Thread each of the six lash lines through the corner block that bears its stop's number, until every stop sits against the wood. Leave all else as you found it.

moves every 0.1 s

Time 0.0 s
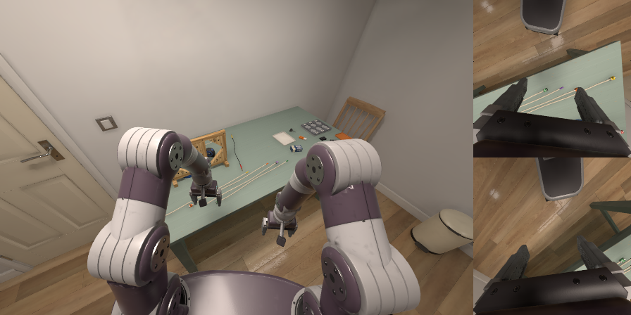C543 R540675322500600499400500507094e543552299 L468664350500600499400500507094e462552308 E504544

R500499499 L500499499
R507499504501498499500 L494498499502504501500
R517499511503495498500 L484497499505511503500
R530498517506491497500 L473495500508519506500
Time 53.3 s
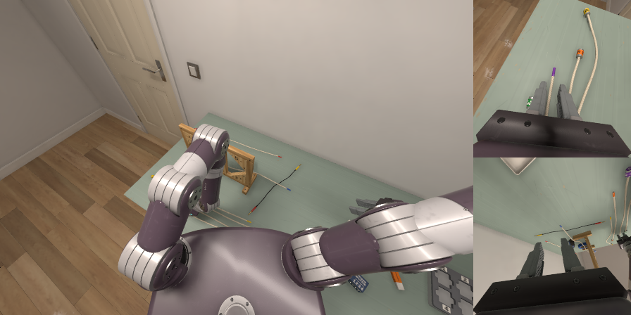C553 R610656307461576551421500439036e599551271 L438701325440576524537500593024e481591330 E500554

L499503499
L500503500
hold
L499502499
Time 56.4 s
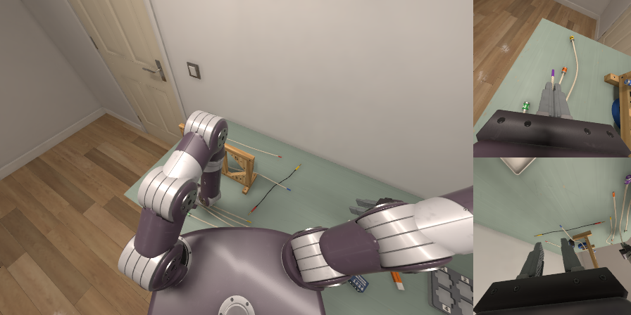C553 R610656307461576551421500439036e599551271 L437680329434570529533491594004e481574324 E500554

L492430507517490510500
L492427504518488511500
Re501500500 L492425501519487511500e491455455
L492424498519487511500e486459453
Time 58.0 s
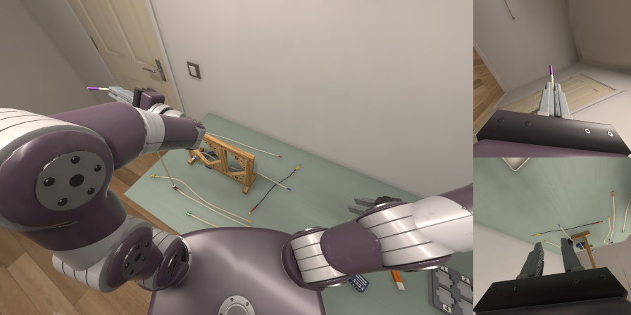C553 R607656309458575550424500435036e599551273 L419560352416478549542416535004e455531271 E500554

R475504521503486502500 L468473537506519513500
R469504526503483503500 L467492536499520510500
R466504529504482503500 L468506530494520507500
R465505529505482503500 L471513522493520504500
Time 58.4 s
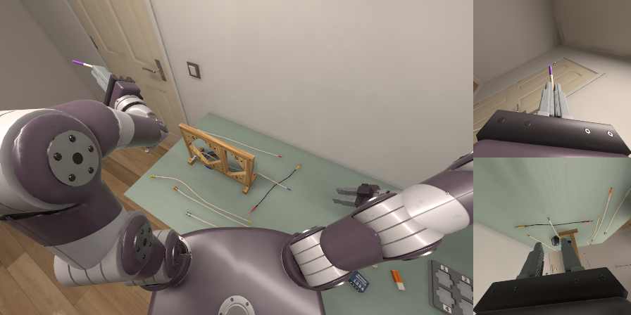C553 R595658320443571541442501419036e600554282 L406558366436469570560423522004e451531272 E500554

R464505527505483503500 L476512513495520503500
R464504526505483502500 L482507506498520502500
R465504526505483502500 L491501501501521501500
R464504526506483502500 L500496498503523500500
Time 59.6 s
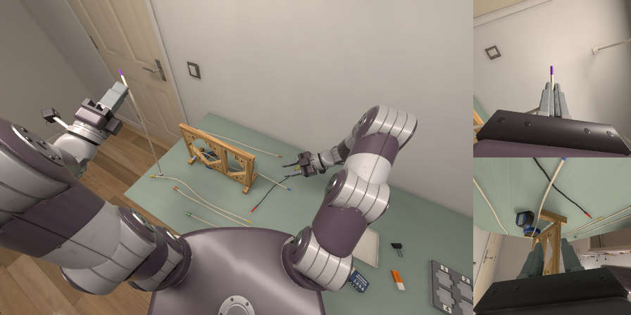C553 R551665352423563507509522403036e581567319 L427564353540477589539416461004e444532269 E500554

R463503522508487500500 L546536462489534503500
R462503522508487500500 L545546463491532507500
R462503522508488500500 L537556474496526510500
R462502522508488500500 L529564486499521512500
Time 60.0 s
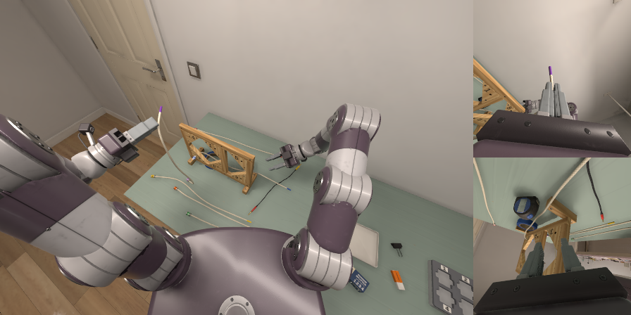C553 R535667362422563498528531409036e570572328 L445585341573491568531416456004e436534274 E500554

R462502521508488500500 L521569497499516511500
R462503521508489500500 L515571503496512510500
R463504521509489499500 L512573505494510509500
R463504520510488499500 L512572504493509509500
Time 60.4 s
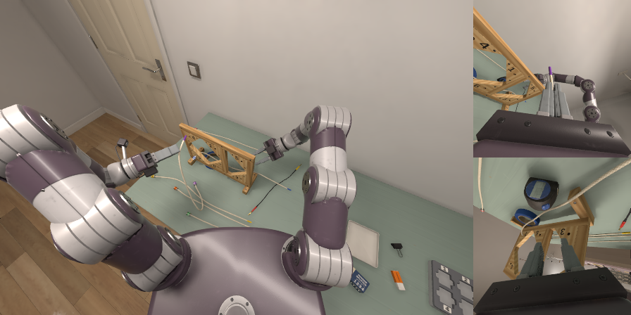C553 R520669370424564491544541420036e559577333 L451615341585504553533418454004e421546291 E500554

R464506520511487499500 L512571503493508509500
R464508521511487498500 L511571503494507509500
R464510521512487498500 L510572503495507509500
R464511519513487498500 L510572504497507509500
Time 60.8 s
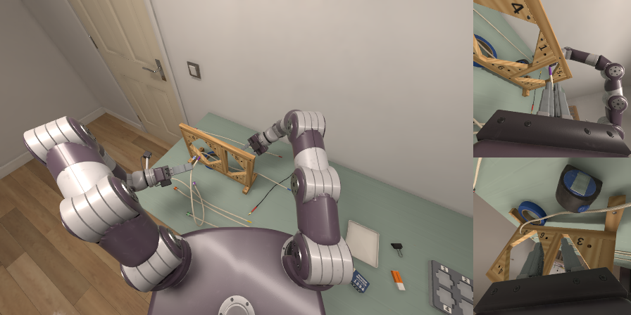C553 R504674379428568487560551438036e548584337 L456646343589517541537418456004e412565307 E500554

R464514516513488497500 L510570506498506509500
R464516513512489497500 L511568509500505509500
R465518507510491498500 L513563514501503508500
R469519501508494499500 L514556518501502507500
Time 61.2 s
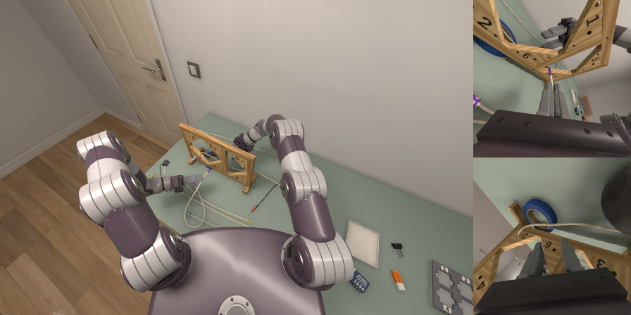C553 R489681383433573486570556456036e537593339 L461674348590526534541422452004e412588320 E500554

R477515497505497500500 L513540518
R486510495503499500500 L511525515
R494505495 L507511509
hold
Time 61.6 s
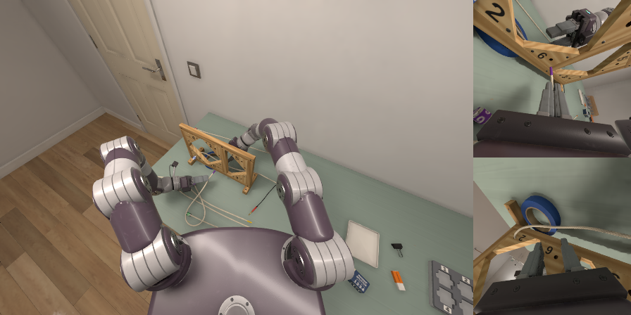C553 R483685382434574487571557459036e532596339 L465684353590529534543423452004e416599325 E500554

hold
R501499500
hold
hold
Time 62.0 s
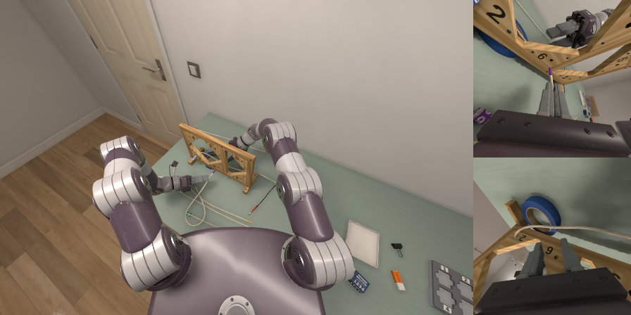C553 R484685382433574487571557459036e532596339 L464684353589529534543423452004e416599325 E500554

hold
L502498499
R502499498
hold
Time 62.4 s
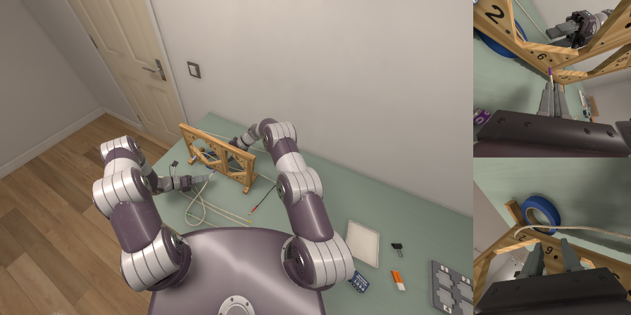C553 R484685382433574488571557459036e532596339 L465684353589529534543423452004e417598325 E500554

hold
hold
R500499498500500500490 L504498501501501500500
R499500497 L507498504
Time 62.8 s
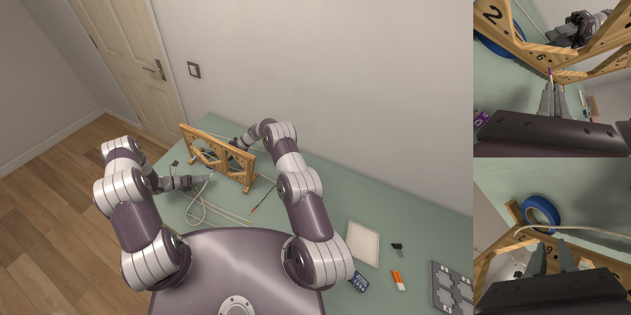C553 R484685382434574487571557459026e532596339 L466683354590529534543424451004e417598326 E500554

R499500497 L508499505501500500500
R499501496 L507499506
R498501496 L505499505
R498501496 L504499504501500500500
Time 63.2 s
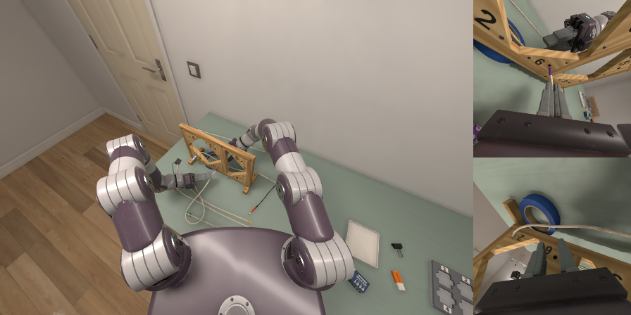C553 R482686381434574488571557459026e532596338 L468683356590528534543424451004e420599327 E500554

R498500496 L503499504
R498500496 L504499505
R498500496 L505499506
R498501496 L506499507
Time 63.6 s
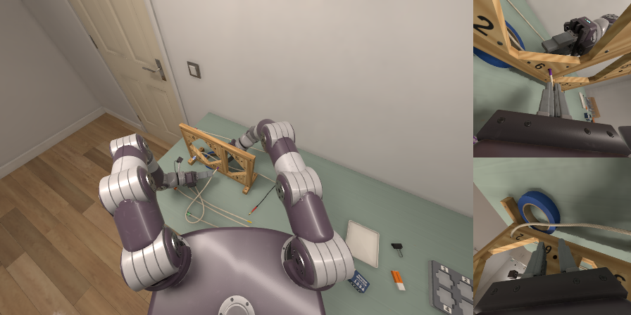C553 R481687379433574487571557459026e531595338 L469683359590528534543424450004e421599328 E500554

R498501496 L507498510
R498501496 L508499512
R498500496 L508499512
R498500496 L507499510
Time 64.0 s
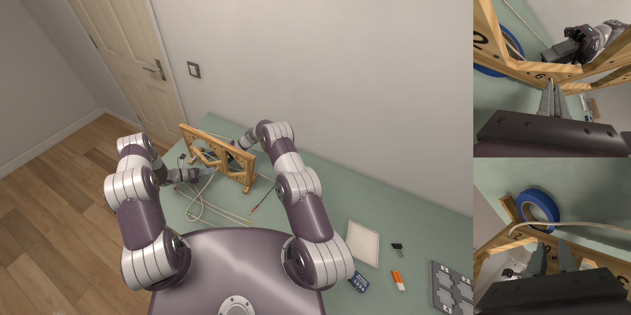C553 R480687378434574488571557459026e530595338 L472683364590528534543424450004e425600330 E500554

R499500497 L505499507
R499500497 L503499504
hold
L501499500
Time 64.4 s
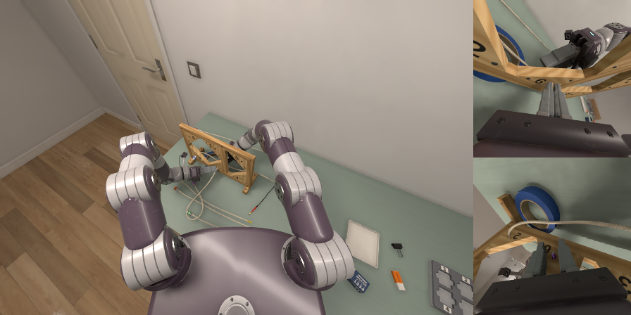C553 R480688378433574487571557459026e529595338 L473683366590528534543424451004e426600331 E500554

hold
hold
hold
hold
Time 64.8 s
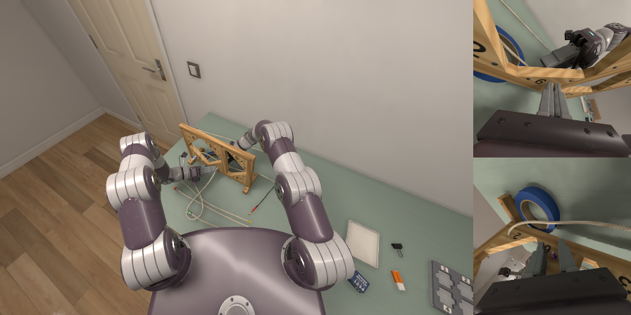C553 R480688378434574487571557459026e529595338 L473683366590528534543424451004e426600331 E500554

hold
L501499498
hold
hold
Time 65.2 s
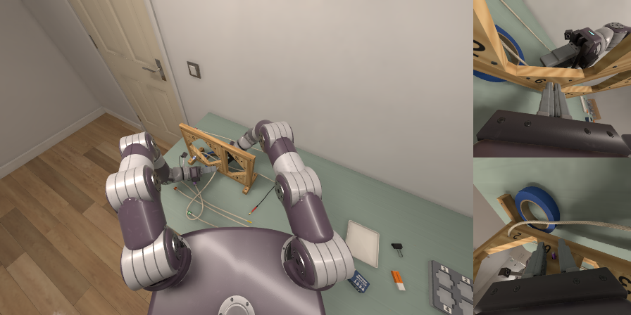C553 R480688378434574487571557459026e529595338 L473683366590528534543424451004e426600331 E500554

hold
hold
R501499499501500500474
hold
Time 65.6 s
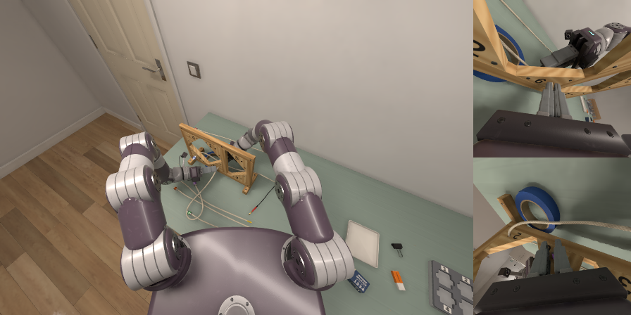C553 R480688378434574488571557460005e529595338 L473683366590528534543424451004e426600331 E500554

hold
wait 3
L501499499500500500532
hold
hold
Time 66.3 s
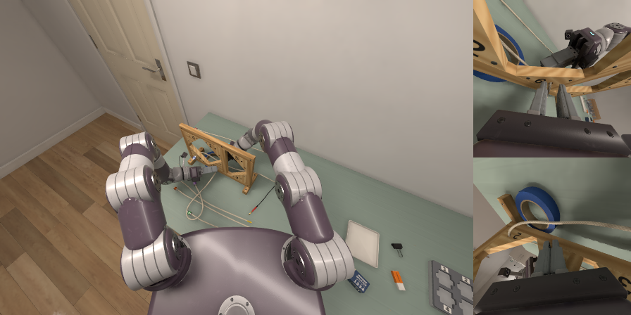C553 R480688378434574488571557459005e529595338 L473683366590528534543424451036e426600331 E500554

hold
R504498504499500500500 L495497497
R510496512498501500500 L484493493
R520490517496506500500 L477485486500502499500
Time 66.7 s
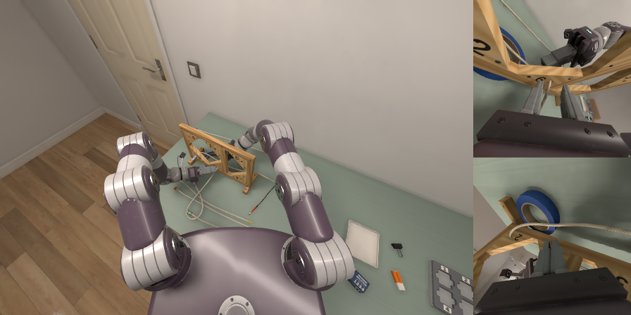C553 R481687380434574487571557458005e531597338 L470682365590528535543424451036e424599330 E500554

R530482515492512499500 L477475478501505498500
R541475508487518498500 L494468468502512496500
R550472496484522498500 L523465457504522494500
R560477487483525499500 L546464449505528492500
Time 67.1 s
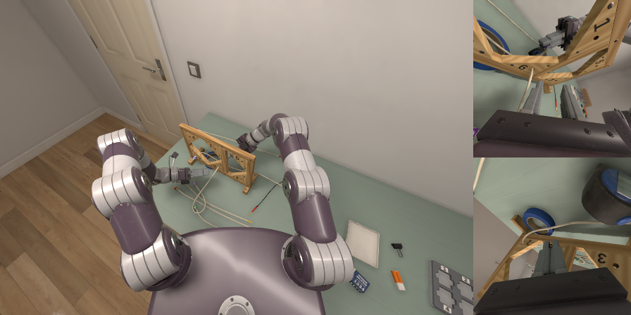C553 R498678384432573492558546434005e542588338 L469671352595523520530424442036e421590326 E500554

R568487480483525499500 L556464444506531491500
R572497475485524499500 L556465444507530492500
R571504471486524498500e526490494 L552467447509528494500e545477507
R569507465487525497500 L544472456510523496500
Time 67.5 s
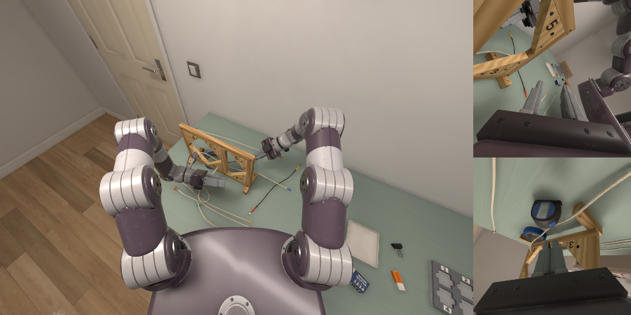C553 R525676375432573501529529409005e558578333 L490657330597513482497429429036e436581328 E500554

R568507460487528496500 L534480468511516498500
R567506458486528496500 L522488480508510499500
R566507458486526495500 L509494490504505500500
R565508458488526493500
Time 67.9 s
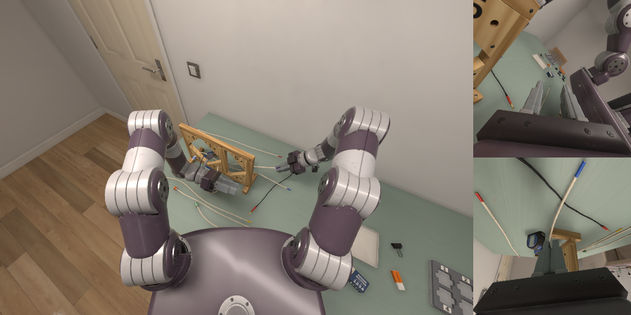C553 R553679359438577513491510401005e576571323 L500651322593515468484438423036e446575328 E500554

R564509457490528492500
R564509455491530491500
R563508452491531490500e533488467 Le500501499
R561506453492527491500
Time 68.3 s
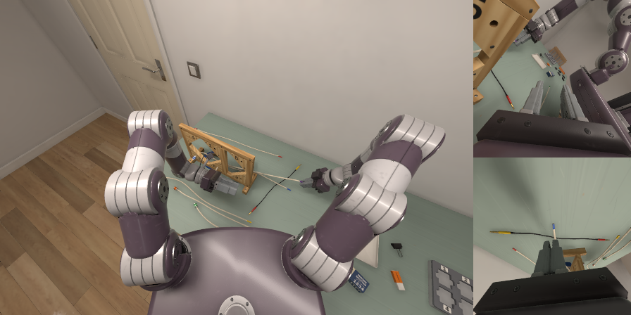C553 R580683340456586526451502413005e591567309 L500652322593515468484438424036e446576327 E500554

R562503457494519493500
R556502465496511496500
R543500474497505497500 L500499500
R526500483497502498500
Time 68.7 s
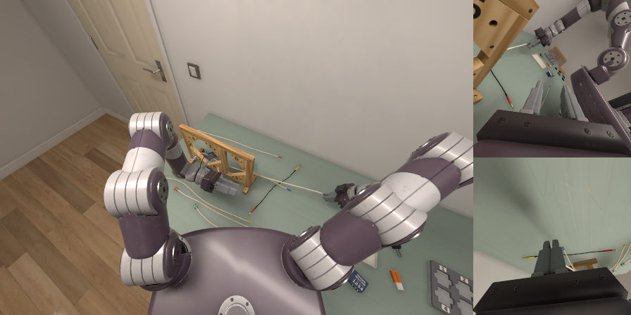C553 R602684326466590529435500424005e602567297 L500653322593515468484438424036e446576327 E500554

R511499492
hold
hold
hold
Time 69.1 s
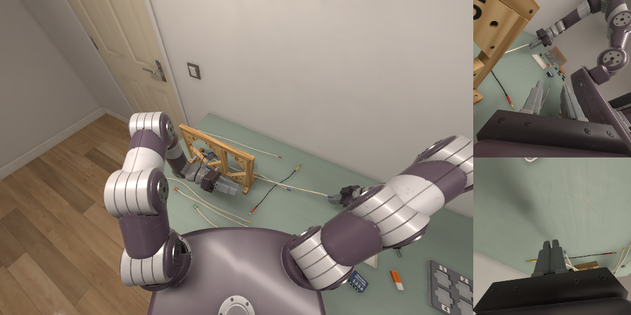C553 R606684324468591527435500424005e603567295 L500653322593515468484438424036e446576327 E500554

hold
hold
R498499499 L498500499
R497499499
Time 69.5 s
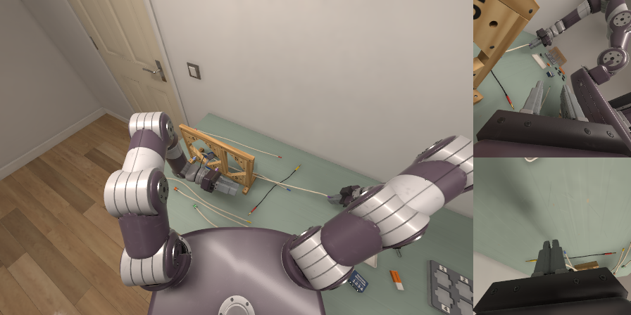C553 R605685324468591527435500424005e603567295 L500653322593515468484438424036e446576327 E500554

hold
hold
L499499499
hold
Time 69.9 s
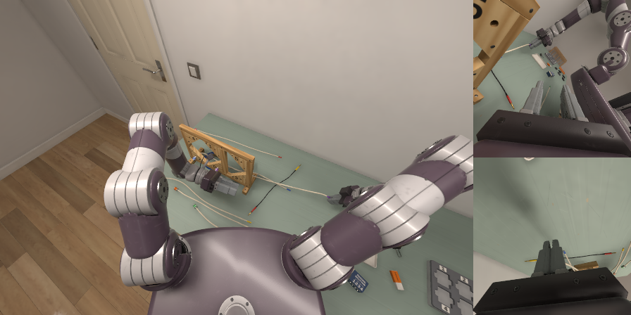C553 R605685324468591527435500424005e603567295 L500653322593515468484438424036e446577327 E500554

R500499499
R502499498
R504499497
R505499497
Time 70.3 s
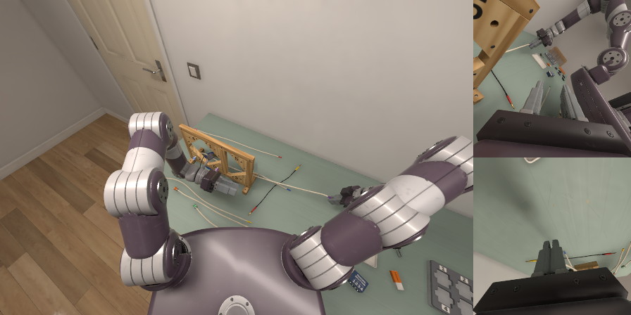C553 R606685324468590527435500424005e604567295 L500653322593515468484438424036e446576327 E500554

R505498497
R505498497
R505499497
R505499497
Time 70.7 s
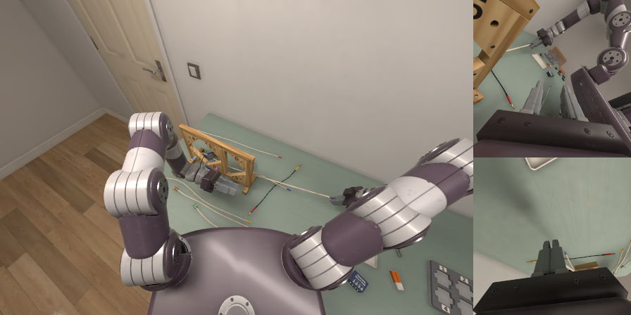C553 R608685323467590527435499424005e605568294 L500653322593515468484438424036e446576327 E500554

R506498497
R498499500
hold
hold
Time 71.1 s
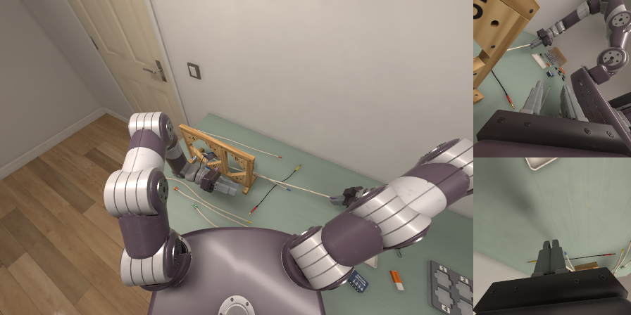C553 R608685323468591527435500424005e605568294 L500653322593515468484438424036e446576327 E500554

hold
hold
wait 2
R498498499
R496500500
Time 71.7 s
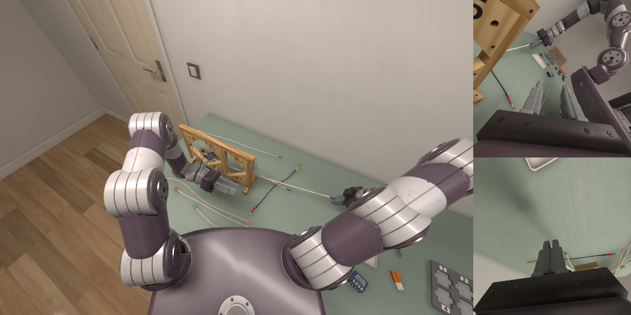C553 R608685323467591527435500424005e604568294 L500653322593515468484438424036e446576327 E500554

R492507502502500501500
R489515503503500502500
R487521503503500503500
R485523503503500503500
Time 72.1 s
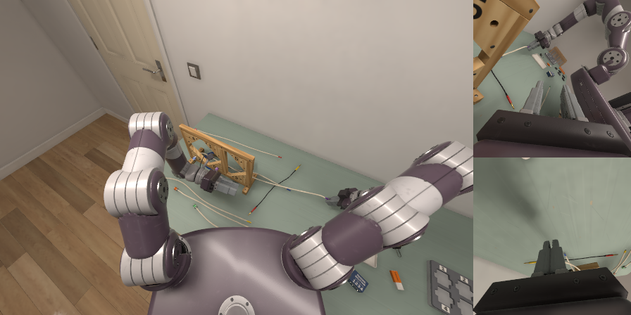C553 R604690324465589530435500424005e606573296 L500653322593515468484438423036e446576327 E500554

R487519503503501502500
R490513502503501502531
R494506501
R497501500
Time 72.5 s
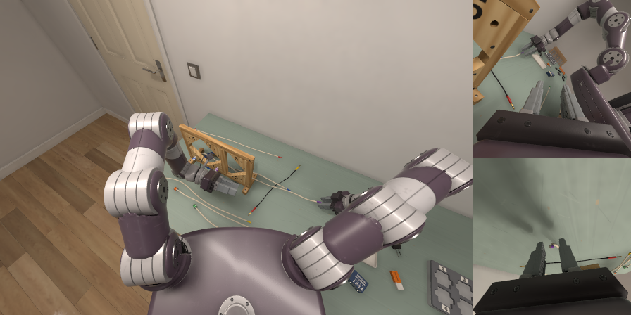C553 R600697325462586533434500424036e608579298 L500653322593515468484438423036e446576327 E500554

hold
R499497499
R501484500
R503468502502499500500
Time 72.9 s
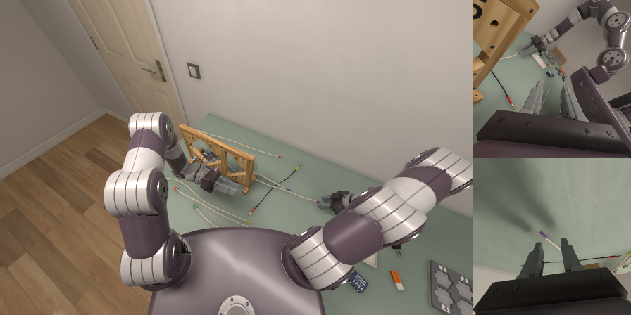C553 R600695326462586533434500425036e607577297 L500653322593515468484438424036e446576327 E500554

R502456511505498502500
R501450521510497504500
R502452535515496506500
R503455545520495507500
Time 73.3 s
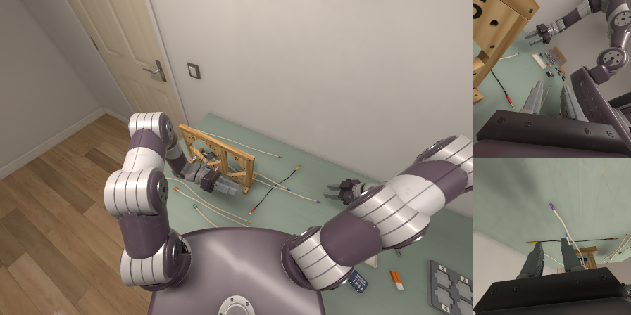C553 R602676335458580543437508423036e603566295 L500653322593515468484438423036e446577328 E500554

R501454544519494506500
R499452537516494505500
R497459526512495504500
R497470517508496503500
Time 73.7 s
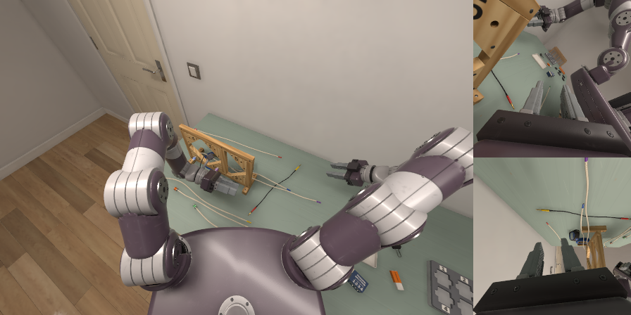C553 R602658350449566555442521421036e599562296 L500653322593515468484438424036e446576327 E500554

R498484508505497501500
R499493503
R499498500501500501500
hold
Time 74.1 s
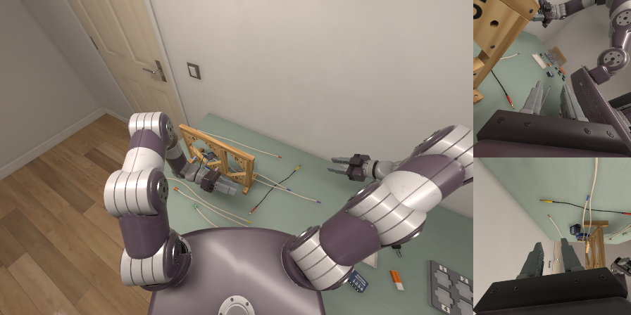C553 R601654353446563556444523420036e599562297 L500653322593515468484438424036e446576327 E500554

hold
B493499504
B480497510
B466494517
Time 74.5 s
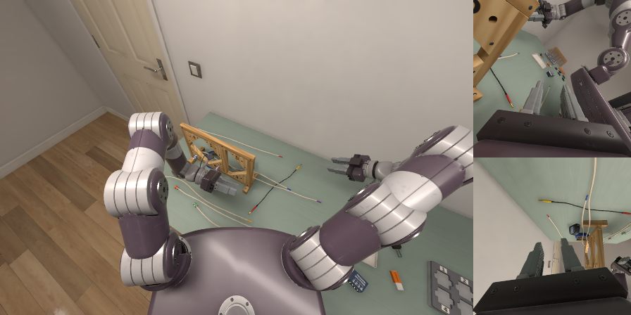C554 R602655351446563556444522420036e599562294 L500653321593515467484437424036e446576325 E500554

B454491522
B445490526
B440489529
B439488530
